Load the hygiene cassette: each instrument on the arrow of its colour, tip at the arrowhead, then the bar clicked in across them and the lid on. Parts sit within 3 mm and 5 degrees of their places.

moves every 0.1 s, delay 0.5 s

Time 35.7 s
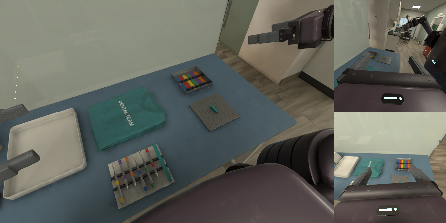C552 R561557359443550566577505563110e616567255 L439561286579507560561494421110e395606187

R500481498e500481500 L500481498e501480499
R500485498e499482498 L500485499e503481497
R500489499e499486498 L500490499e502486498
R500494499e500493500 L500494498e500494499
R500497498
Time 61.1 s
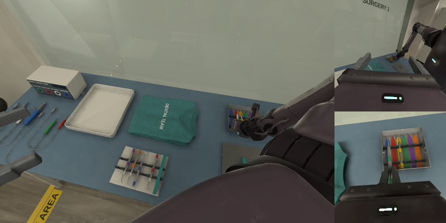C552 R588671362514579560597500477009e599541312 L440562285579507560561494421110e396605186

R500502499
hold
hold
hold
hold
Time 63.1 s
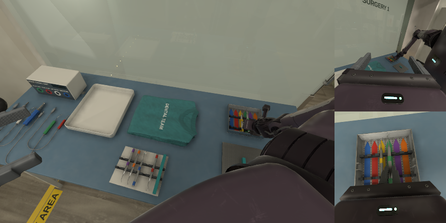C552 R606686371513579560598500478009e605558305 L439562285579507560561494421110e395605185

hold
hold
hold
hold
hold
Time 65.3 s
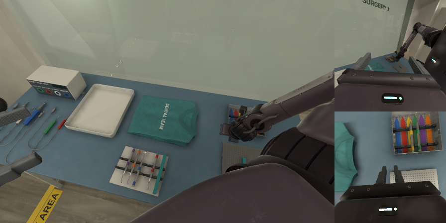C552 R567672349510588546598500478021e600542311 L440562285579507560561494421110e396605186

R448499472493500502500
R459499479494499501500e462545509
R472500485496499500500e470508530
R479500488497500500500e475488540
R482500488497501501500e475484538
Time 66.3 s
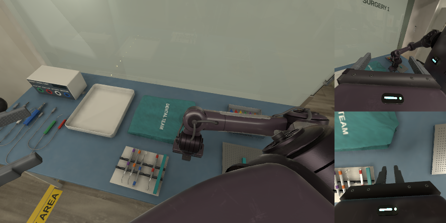C552 R517671324505597525598500478021e587594309 L440563285579507560561494421110e396605186

R452498474494500501500e440492520
R448498472493500501500e435487516
R447498472493500502500e435481511
R448500472493499502500e437478505
R450502473493499502500e440477499
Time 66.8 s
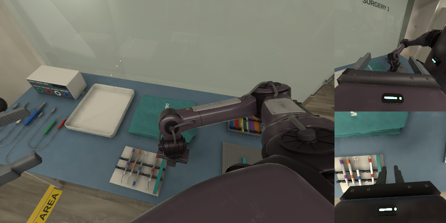C552 R502671316504598518598500478021e567587326 L440562285579507560561494421110e396605186

R462511479495500502500e455489493
R477523487497500501500e475507490
R491520494498500501500e491511493
R499508498
hold
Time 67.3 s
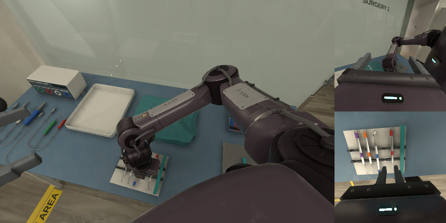C552 R474671301502600506598500478021e533579333 L440562285579507560561494421110e397605185

hold
hold
R501499500
R502499501
R503499501
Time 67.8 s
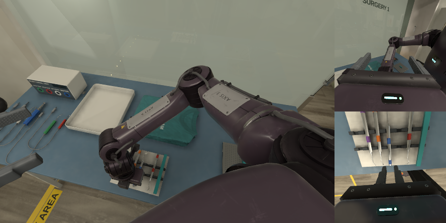C552 R462678295501600500598500478021e519579330 L440563285579507560561494421110e397605186

hold
hold
hold
R500512500500502500500
R500523501500504500500
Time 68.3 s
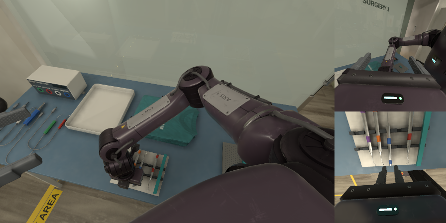C552 R462678295500600500598500478021e520579330 L440563285579507560561494421110e397605186

R501523500
R502517500
R502511499
R501506499500500501487
R501503499
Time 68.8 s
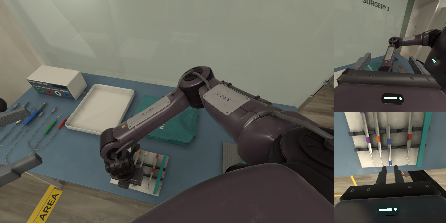C552 R462680295500600500597500477021e519580329 L440563285579507560561494421110e397605185

R502502500500500500500
hold
R501500500500500500497
hold
hold
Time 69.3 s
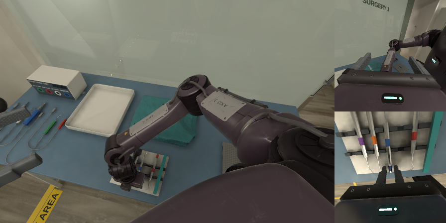C552 R462689295500600500597500475021e519584327 L440563285579507560561494421110e397605185

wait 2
R501487500
R502474500
R503467500
R509467503
R523473512e522482513
R539483521e539482515
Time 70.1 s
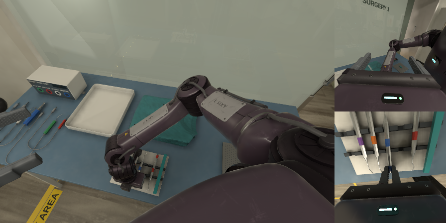C552 R462690296500600500597500475009e519585327 L440563285579507560561494421110e397605186

R550491527e552484513
R555497530500499500500
R555500531
R555500530
R555500529
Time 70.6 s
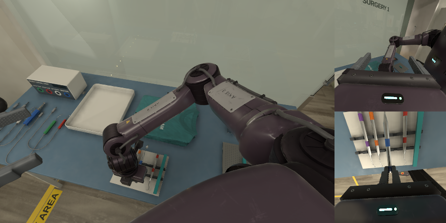C552 R467674298500600500597500475009e526576333 L440562285579507560561494421110e397605186

R555500529
R554499530e551484482
R554499531e546484479
R555500530500499499500
R555500530
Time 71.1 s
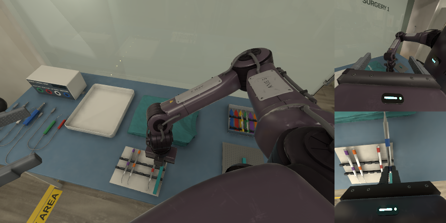C552 R495672314500600500597500476009e557568335 L440562285579507560561494421110e396605185

R554499530
R554499530
R554499530501499500500
R554499530
R554499529
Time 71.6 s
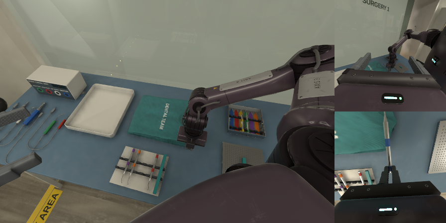C552 R525672331500600500597500476009e586561324 L440562285579507560561494421110e396605185

R554499529
R553500529
R551503528
R538515520
R522524512
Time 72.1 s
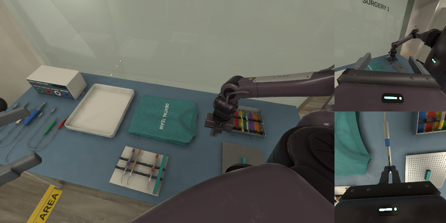C552 R555672349500600500597500477009e600557311 L440562285579507560561494421110e396605186

R509517505501499499500
R501505500
hold
hold
hold
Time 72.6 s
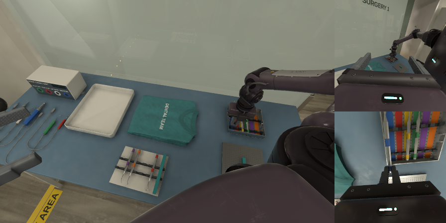C552 R582675364500600500597500477009e601558310 L440562285579507560561494421110e395605186

hold
R499499499
R498499498
hold
hold
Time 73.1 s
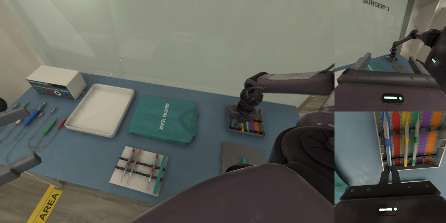C552 R584680366501600501598500478009e599559312 L440562285579507560561494421110e396605185

hold
R500499499
R500505499e495501507
R500515498e490502511
R499519499500500501500e488506512
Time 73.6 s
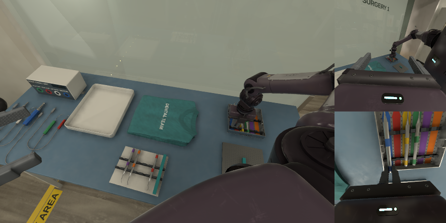C552 R584680365501600501598500478009e599559312 L440562285579507560561494421110e396605185

R500516499
R500510498
R500505498
R500502499501500500508
R500501499
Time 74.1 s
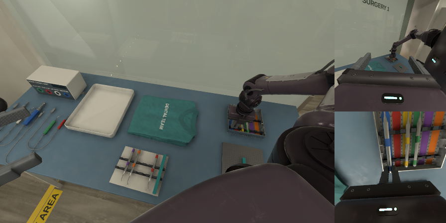C552 R584683365501600501598500478009e597560314 L440562285579507560561494421110e396605186

hold
hold
hold
hold
hold
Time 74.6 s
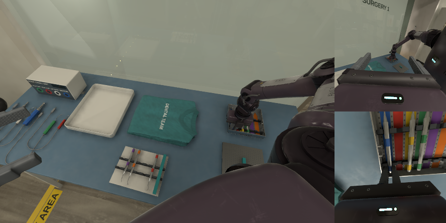C552 R584689365500600501598501478009e594562317 L440562285579507560561494421110e396605185

hold
hold
hold
R500487499
R499475499
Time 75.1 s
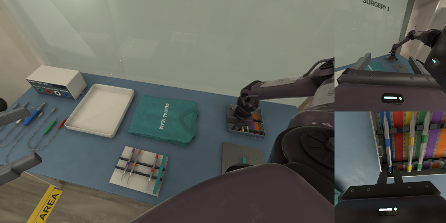C552 R584690365500600501598501478017e594562317 L440562285579507560561494421110e396605185

R498469498
R495468496499500500504
R481472491
R465479486
R453488482
R446495479500501499500
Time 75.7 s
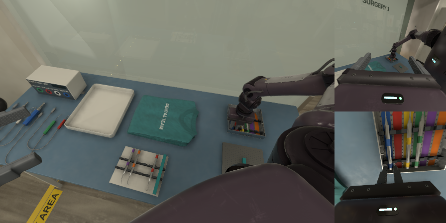C552 R584683365500600501598501478017e597560314 L440562285579507560561494421110e396605185

R444498477
R444498478
R445499478
R445498478e477502523
R445498478500500501500e471502525
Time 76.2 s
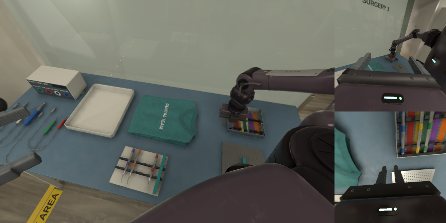C552 R567672359500600500598500478021e601557310 L439562285579507560561494421110e395605186

R444498479
R444498478
R445498477
R445498478
R445499478e449507520
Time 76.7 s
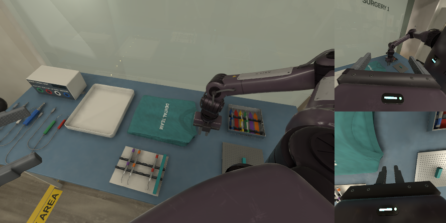C552 R536671347500600500597500477021e592559319 L440562285579507560561494421110e396605185

R445500478
R449502480500501500500
R463514485
R479524491
R492518495
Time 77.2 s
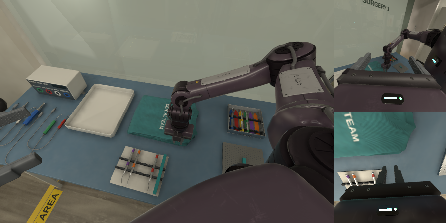C552 R506670336500600500597500477021e572563331 L440562285579507560561494421110e396605185

hold
hold
hold
hold
hold
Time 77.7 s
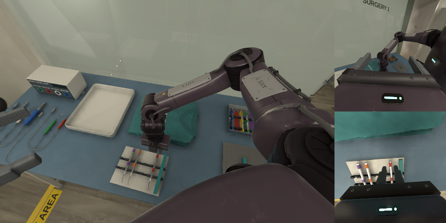C552 R486677328501600500597499476021e549569336 L440562285579507560561494421110e397605185

R501500500
R502500501
hold
hold
R501499499
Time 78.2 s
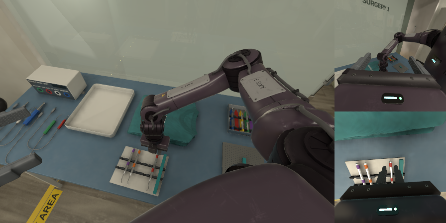C552 R485678328500600500597500476021e548570336 L440562285579507560561494421110e396605185

hold
R501506499
R501517499500501500500
R501523499500502500500
R501520499
R501514499
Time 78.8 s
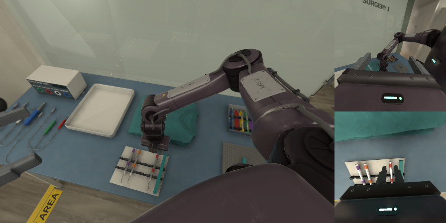C552 R486678328500600500597500476021e549570336 L440562285579507560561494421110e396605185

R501508499
R501504499500500500487
R501502499
hold
hold
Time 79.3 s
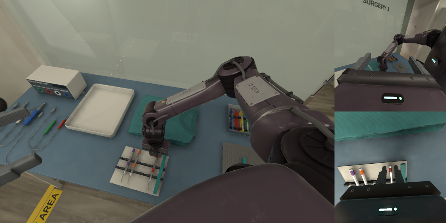C552 R486687328500600500597500475021e547575335 L440562285579507560561494421110e396605185

hold
R500500499500500501497
hold
R501500499500500500500
hold
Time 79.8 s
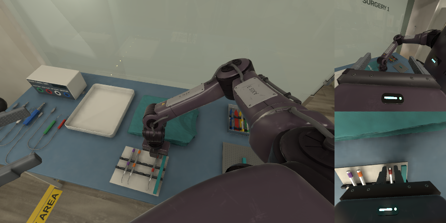C552 R486689328500600500597500475012e546576335 L440562285579507560561494421110e396605185

hold
R501487500
R501474500e504485504
R502467500500501500500
R507468501500505500500
R522474507500517500500
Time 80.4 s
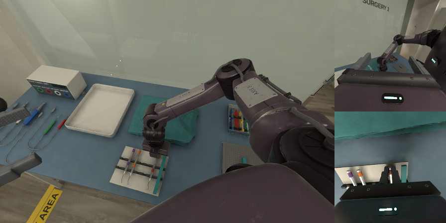C552 R486689328500600500597500475009e546576335 L440562285579507560561494421110e396605185

R537481512500530500500
R548490515500539500500
R552497517500543500500
R553500517500544500500e543492484
R552500516500544500500
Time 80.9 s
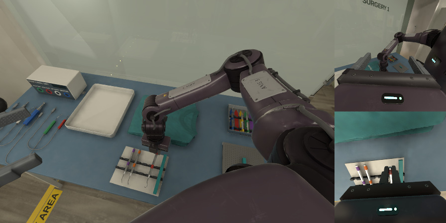C552 R487677328500600500596500472009e551570336 L440562285579507560561494421110e397605185

R551500516500543500500
R552500517500543500500
R552499517500543500500
R552499516500544500500
R551499516500544500500
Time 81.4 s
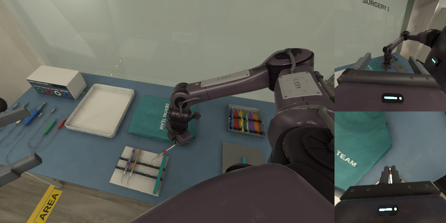C552 R511672336500600500553500415009e575565330 L440562285579507560561494421110e396605185

R552499517500543500500
R551499517500543500500
R551499516500544500500
R551499516500544500500
R551499516500543500500
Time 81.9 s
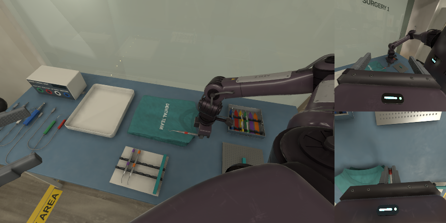C552 R540672346500600500472500404009e594561317 L440562285579507560561494421110e396605185

R551500516500543499500
R549503515501542499500
R535515511501531500500
R520524506500517500500
R508517502500507500500
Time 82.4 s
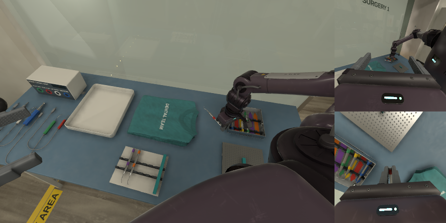C552 R568672356500600500409500458009e603557308 L440562285579507560561494421110e396605185

R502505499
R499499498
hold
hold
hold
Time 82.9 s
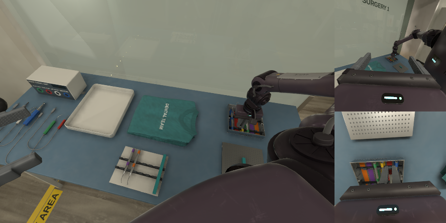C552 R590678364500600500402500520009e601559309 L439562285579507560561494421110e395605185

hold
R498499498
hold
R500499498500501500500
hold
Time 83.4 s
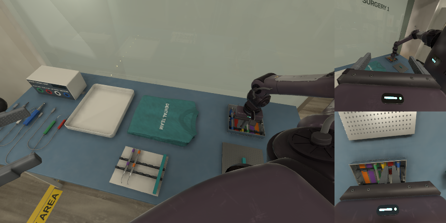C552 R591680364500600500402500522009e601559310 L440562285579507560561494421110e396605185

hold
R500510499
R500520499
R500519499e490508511
R500513499
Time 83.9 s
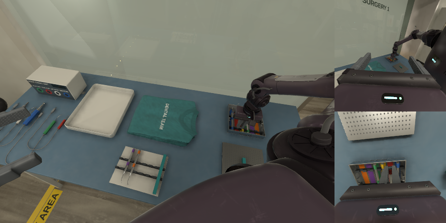C552 R590680364500600500402500522009e601559309 L439562285579507560561494421110e396605185

R499507499
R500504497501500500508
hold
R500500499
hold
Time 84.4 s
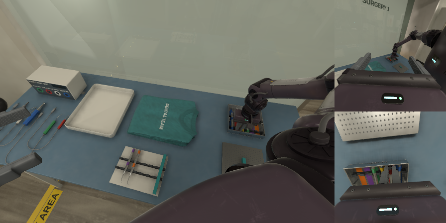C552 R591687363500600499403500522009e598562313 L440562285579507560561494421110e396605185

hold
hold
hold
hold
hold
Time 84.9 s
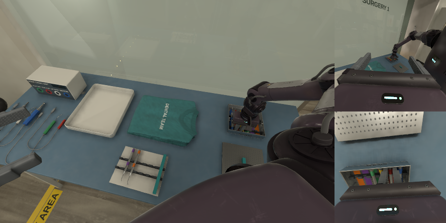C552 R591689364500600500403500522017e597563314 L440562285579507560561494421110e396605185

R500486498
R500473499
R499467498500499500500
R493467497500496500504
R477473494500485499500
R459481491499474499500
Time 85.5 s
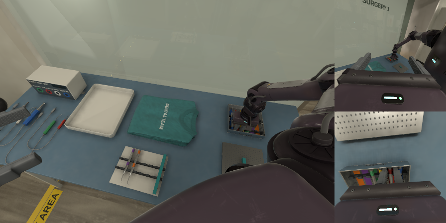C552 R591689363500600500402500522017e597563313 L440562285579507560561494421110e396605185

R447490488499466500500
R441496487500462500500
R440498486500460500500
R440498486500460500500
R441499486500461500500e478508523
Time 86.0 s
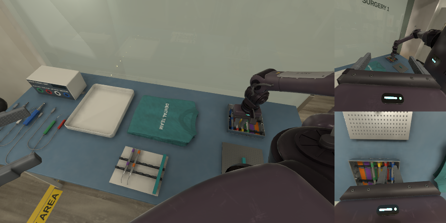C552 R583673362500600500400500506017e603557307 L439562285579507560561494421110e395605186

R440499486500461500500e474507525
R440498486500461500500e470507526
R440498486500461500500e466508526
R441498487500460500500e461507526
R440498486500460500500
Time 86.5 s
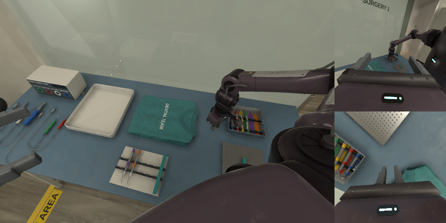C552 R552671355500600500422500437021e598559313 L440562285579507560561494421110e396605185

R441498486500461500500
R440498486500461500500
R441499487500461500500
R441499486500461500500e444503512
R441498486500461500500e441499508
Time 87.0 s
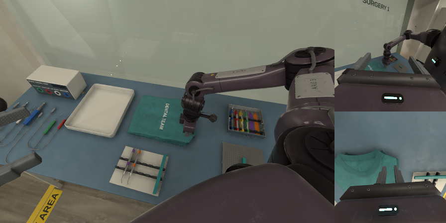C552 R519671348500600500488500401021e581563327 L440562285579507560561494421110e396605185

R441498487500460501500e440499503
R441499487500460501500e440498498
R444502487500463500500
R460514490500473500500
R477524494500484501500
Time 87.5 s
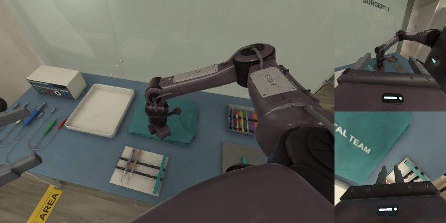C552 R486671341501600500559500420021e554566336 L440562285579507560561494421110e396605185

R492518497500493501500
R500505500
hold
hold
R501500499
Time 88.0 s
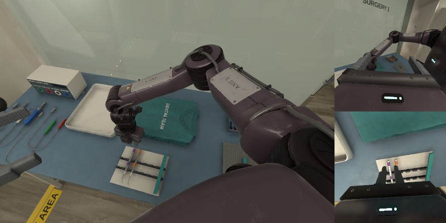C552 R458674335501600500596499471021e524567334 L440562285579507560561494421110e397605186

hold
R502500500
R503500500
hold
hold
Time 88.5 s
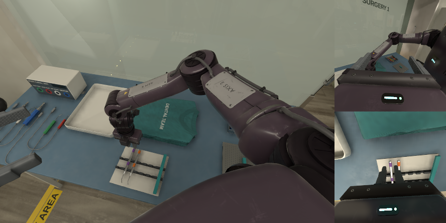C552 R456677335500600500597500474021e520569333 L440562285579507560561494421110e396605185

hold
hold
R501511499500499500500
R501523500
R501523500
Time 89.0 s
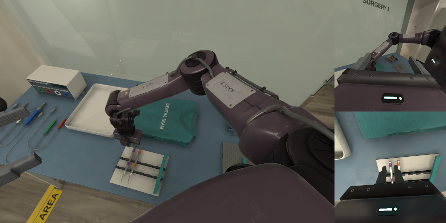C552 R457678335500600500597500474021e520569333 L440562285579507560561494421110e397605185

R500517500
R502511499
R502506499501500500487
R501503499
hold
R502500500
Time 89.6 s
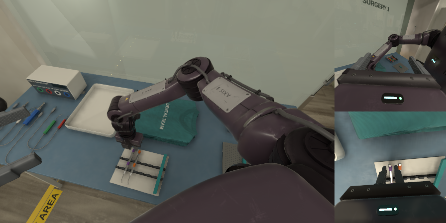C552 R457685335500600500597500475021e518574331 L440562285579507560561494421110e397605185

hold
hold
R502499500500500500497
hold
hold
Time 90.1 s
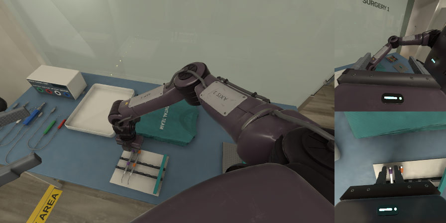C552 R457689335500600501597500475021e517576330 L440562285579507560561494421110e397605185

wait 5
R502486500
R502472500
R503466500500501501500
R509466500499504500500e513479509
R527473503499515500500
R545483506500526500500
